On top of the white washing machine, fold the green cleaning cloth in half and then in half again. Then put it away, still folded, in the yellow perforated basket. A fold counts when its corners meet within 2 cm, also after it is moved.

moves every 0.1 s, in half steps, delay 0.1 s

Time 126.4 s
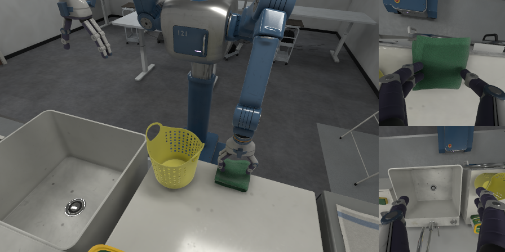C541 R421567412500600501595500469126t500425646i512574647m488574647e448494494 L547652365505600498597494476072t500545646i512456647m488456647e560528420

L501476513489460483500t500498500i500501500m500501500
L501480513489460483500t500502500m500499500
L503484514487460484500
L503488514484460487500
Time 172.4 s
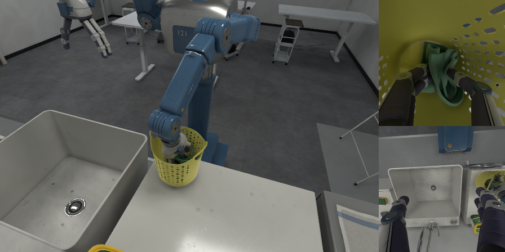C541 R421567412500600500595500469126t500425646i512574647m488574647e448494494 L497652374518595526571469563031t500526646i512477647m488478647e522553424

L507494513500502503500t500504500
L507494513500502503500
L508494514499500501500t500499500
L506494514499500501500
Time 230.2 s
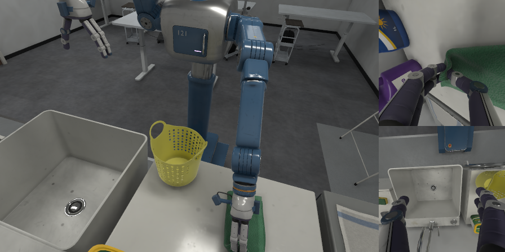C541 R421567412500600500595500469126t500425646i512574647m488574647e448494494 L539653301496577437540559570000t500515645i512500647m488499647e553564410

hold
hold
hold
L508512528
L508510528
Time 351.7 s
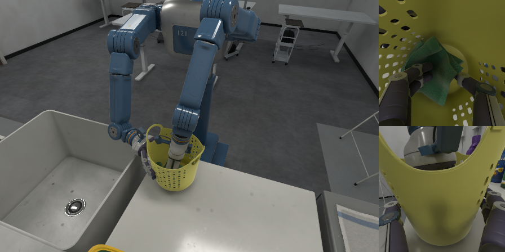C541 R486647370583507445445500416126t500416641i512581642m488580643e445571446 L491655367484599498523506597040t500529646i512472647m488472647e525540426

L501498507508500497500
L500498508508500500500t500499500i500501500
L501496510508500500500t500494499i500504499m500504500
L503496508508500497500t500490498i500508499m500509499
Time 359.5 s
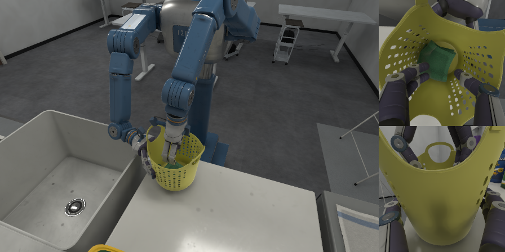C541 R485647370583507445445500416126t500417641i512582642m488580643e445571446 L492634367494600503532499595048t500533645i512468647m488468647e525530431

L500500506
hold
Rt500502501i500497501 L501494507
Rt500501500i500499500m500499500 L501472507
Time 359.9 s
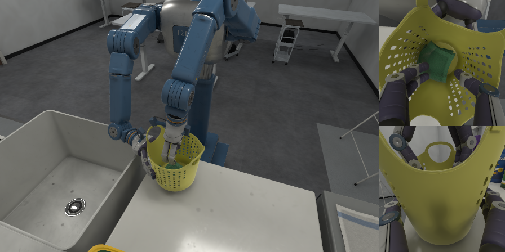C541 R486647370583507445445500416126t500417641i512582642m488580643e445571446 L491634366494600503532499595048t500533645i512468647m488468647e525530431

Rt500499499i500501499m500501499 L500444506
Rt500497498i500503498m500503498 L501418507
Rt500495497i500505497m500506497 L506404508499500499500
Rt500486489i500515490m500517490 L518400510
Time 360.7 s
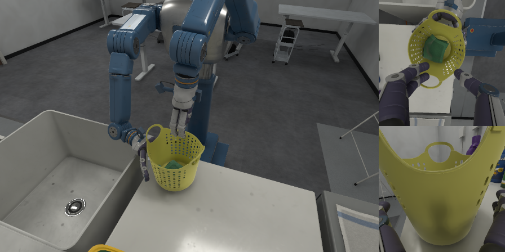C541 R485647370583507445445500416126t500399626i512601630m488600630e445571446 L501604368497600502531499595048t500533645i512468647m488468647e531514441

L598468510497500494500
L593480511500502494500
L590486511
L583494510500500497500
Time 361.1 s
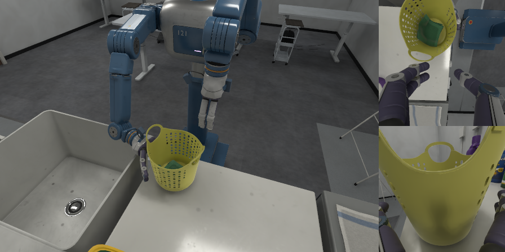C541 R486647370583507445445500416126t500398626i512601629m488602629e445571446 L520598369499600501532499595048t500533645i512468647m488468647e544505444

L576494509
L565496509
L558496510
L548498509
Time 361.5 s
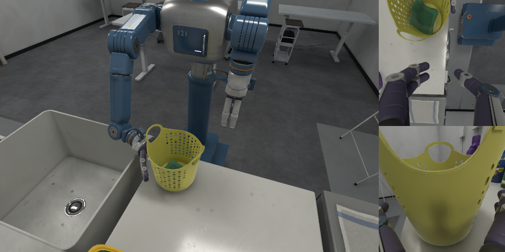C541 R486647370583507445445500416126t500398626i512601629m488602629e445571446 L535597370500600501532499595048t500533645i512468647m488468647e558502445

L541498507
L525498506
hold
L503498506
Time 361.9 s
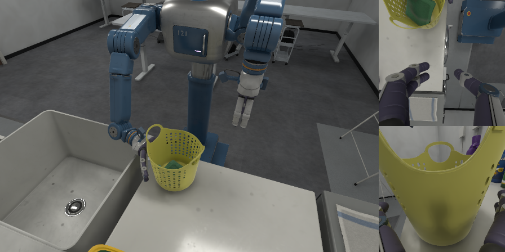C541 R486647370583507445445500416126t500398626i512601629m488602629e445571446 L542597371500600501532499595048t500533645i512468647m488468647e566501445

L501498504
hold
hold
L504498504
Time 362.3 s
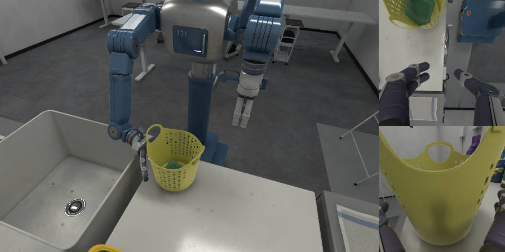C541 R485647370583507445445500416126t500398626i512601629m488602629e445571446 L542597371500600501532499595048t500533645i512468647m488468647e566501445

L506498506
hold
hold
hold
R484496518
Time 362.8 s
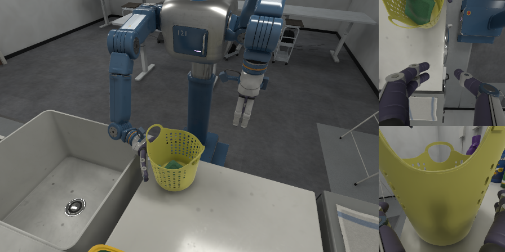C541 R486647370583507445445500416126t500398626i512601629m488602629e445571446 L542597371500600501532499595048t500533645i512468647m488468647e566501445

R462496532
R442498544
R432498551
R422496555
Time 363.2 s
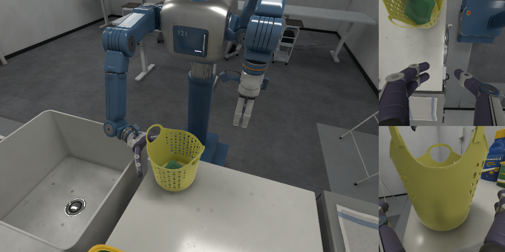C541 R478647374583507445445500417126t500398626i512601629m488602629e440569447 L542597371500600501532499595048t500533645i512468647m488468647e566501445

R416490558500498503500
R418472556497492508500
R424450551496488513500
R436440544493484518500
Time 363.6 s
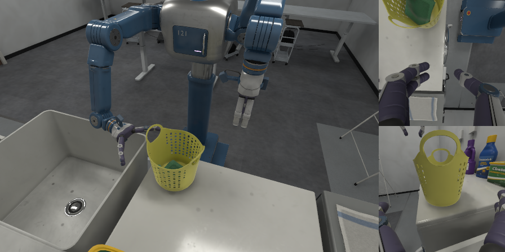C541 R461644386584509447447498416126t500398626i512601629m488602629e426564452 L542597371500600501532499595048t500533645i512468647m488468647e566501445

R448436535491478523500
R456440530491476525500
R460444525491474528500
R463446523490474530500
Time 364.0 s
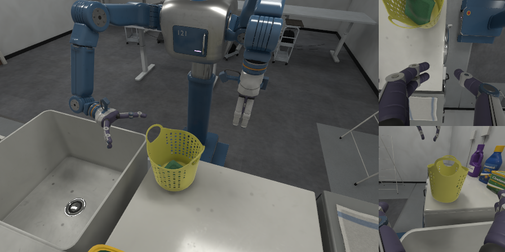C541 R451634392588517456458488410126t500398626i512601629m488602629e416550459 L542597371500600501532499595048t500533645i512468647m488468647e566501445

R465444521490474530500
R470444521491476528500
R473444521491476528500
R476444518491476528500
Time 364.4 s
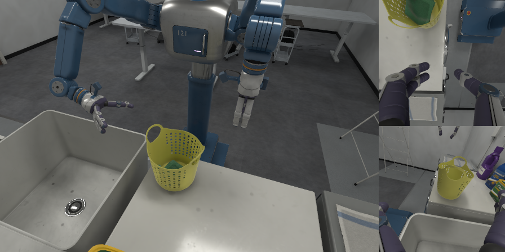C541 R443622398590535472481474405126t500398626i512601629m488602629e413538466 L542597371500600501532499595048t500533645i512468647m488468647e566501445

R479444516491474528500
R483444514490474527500
R487444513490476527500
R493450510493480524500
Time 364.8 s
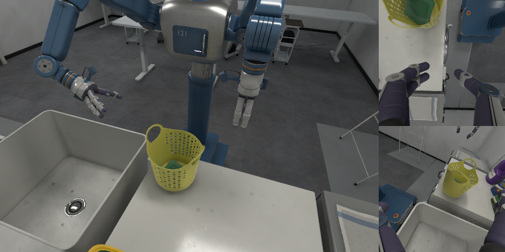C541 R438611401585551486505466406126t500398626i512601629m488602629e415527471 L542597371500600501532499595048t500533645i512468647m488468647e566501445

R497458508494484520500
R500474506497490511500
hold
hold
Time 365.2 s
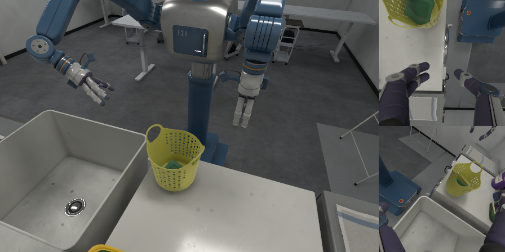C541 R437603402578562493521463409126t500398626i512601629m488602629e419521473 L542597371500600501532499595048t500533645i512468647m488468647e566501445

hold
hold
hold
hold
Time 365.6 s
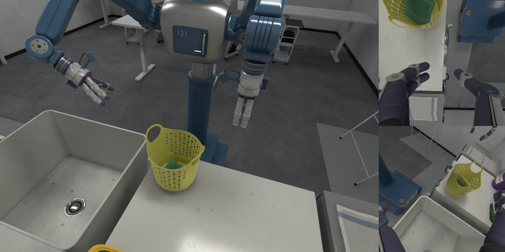C541 R437603402578562493521464409126t500398626i512601629m488602629e419521473 L542597371500600501532499595048t500533645i512468647m488468647e566501445

hold
hold
hold
hold
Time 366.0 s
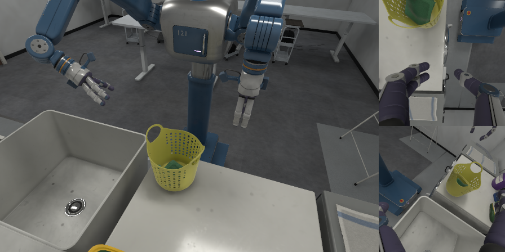C541 R437603402578562493521464409126t500398626i512601629m488602629e419521473 L542597371500600501532499595048t500533645i512468647m488468647e566501445

hold
hold
hold
hold
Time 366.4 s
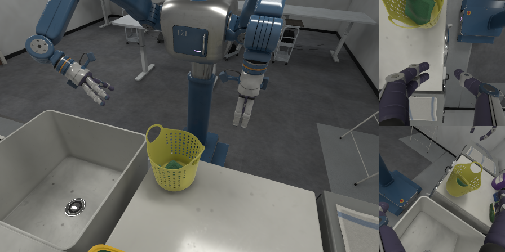C541 R437603402578562493521463409126t500398626i512601629m488602629e419521473 L542597371500600501532499595048t500533645i512468647m488468647e566501445

done
